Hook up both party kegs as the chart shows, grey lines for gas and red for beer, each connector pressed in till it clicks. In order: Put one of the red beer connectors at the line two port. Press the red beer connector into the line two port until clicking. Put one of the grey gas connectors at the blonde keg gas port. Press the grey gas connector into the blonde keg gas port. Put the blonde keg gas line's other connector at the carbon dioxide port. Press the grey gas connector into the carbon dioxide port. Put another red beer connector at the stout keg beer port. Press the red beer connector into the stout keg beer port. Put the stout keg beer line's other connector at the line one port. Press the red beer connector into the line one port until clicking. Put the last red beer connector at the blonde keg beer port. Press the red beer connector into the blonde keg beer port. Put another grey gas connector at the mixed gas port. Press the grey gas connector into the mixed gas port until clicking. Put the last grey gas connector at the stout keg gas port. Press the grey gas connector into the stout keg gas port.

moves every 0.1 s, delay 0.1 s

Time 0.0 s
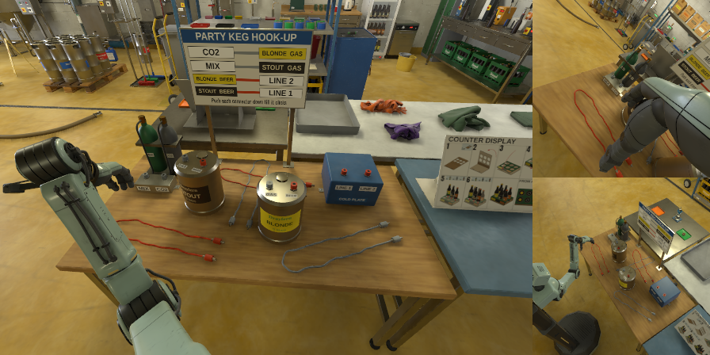C541 R393622363500600500479500598115t519487648i527625649m505626650r484626645e441633297 E488541

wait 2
Ri501500500m501500500r500488501
Ri502500500m502500500r500451492
Ri503500500m502500500r502430465
Rm502500500r503442438
Rr503475446
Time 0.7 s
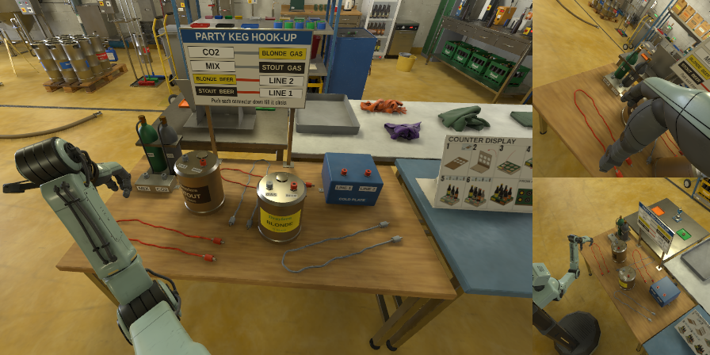C541 R393622363500600500479500598115t519487648i530625649m507626650r484561622e441633297 E488541

Rr501496472
Rr500500492
Ri500499500
R498504497502500502500t500504501i500494501m500496500r500500499
R494511492506499504500t500507501i500491501m500493500
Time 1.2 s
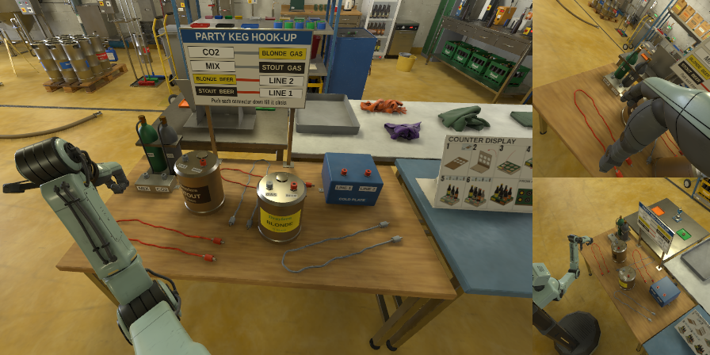C541 R393622363499600501479499598115t519487647i530624649m508626650r487548580e441633297 E488541

R491518484510498506500t500509501i500489500m500490500
R490523477512497508500t500510500i500490500m500490500
R491526472513496510500t500510500i500490500m500489500
R494526470513495510500t500510500i500490500m500489500
R496526468512495509500t500510500i500489500m500489500
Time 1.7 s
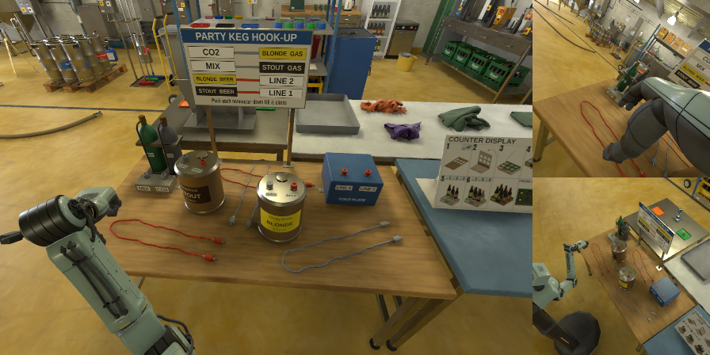C541 R388633353485597521476476594086t520502649i530606650m508610650r487548580e449650281 E488541

R497528466511494508500t500511500i500490500m500490500
R497531464509493507500t500511500i500490500m500490500
R497531465507492505500t500510500i500489500m500489500
R497530471504493502500t500510500i500489500m500489500
R497525478500495500500t500509500i500495500m500489500
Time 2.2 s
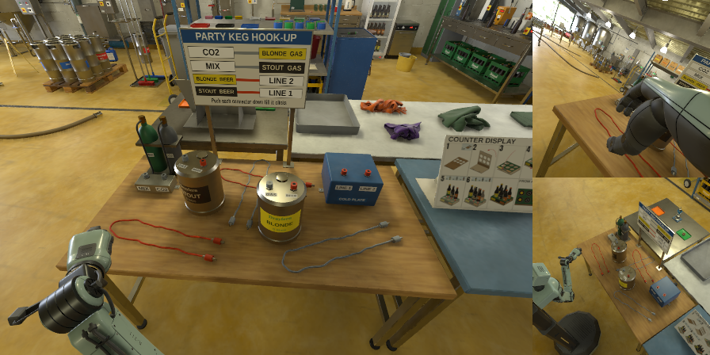C541 R385649335470589535469456584053t520519649i530589650m508592650r487548580e470667258 E488541

R497519485499496499500t500509500i500495500m500495500
R497512491499497498500t500503500m500496500
R499506496t500503500
Rt500506499i500496499m500496499r500500499
Rt500501500i501500500m500499500r501500500
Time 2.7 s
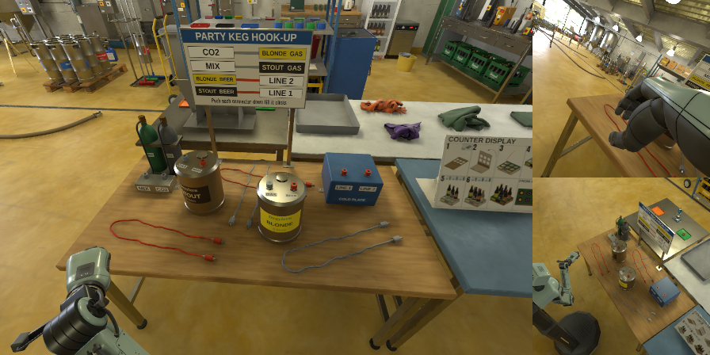C541 R384656329470590533463457583036t520528649i530582650m508583650r487548580e476669252 E488541

Rt500501500r500500501
R500498500i500502500r500500501
R500494500e500495500
R500489500e501488500
R500484500e501483500
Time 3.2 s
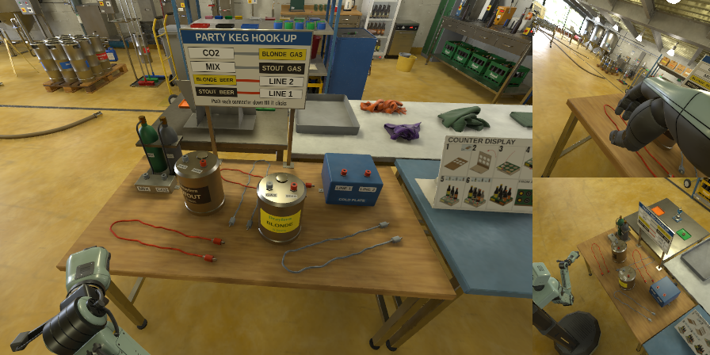C541 R384656329470590532463458583033t520530649i531582650m508582650r487548580e476669252 E488541

R501479500e499480501
R500474500e497479502
R500475500e497479502
R500479500e499480501
R500482500e501481500
